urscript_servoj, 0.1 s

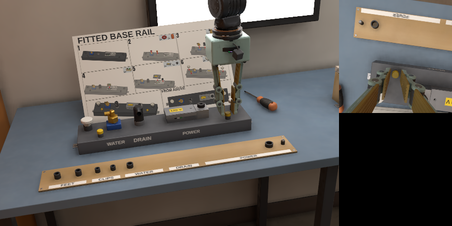R joints 74 45 101 -1 34 17, 250 -764 89, -1 -1 -100, 100 0 -1, 28. Torso joints 152. Base. Camera 604 395 677, -12 -89 -45, -98 17 -6
servoj([1.2861, 0.7806, 1.7572, -0.0165, 0.6001, 0.2980])
rq_move(214)
set_torso([0.152])
set_base([0.000, 0.000, 0.0000])

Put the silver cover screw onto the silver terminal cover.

servoj([1.3013, 0.7323, 1.8055, -0.0157, 0.6003, 0.2299])
rq_move(221)
set_base([0.000, 0.000, -0.0001])
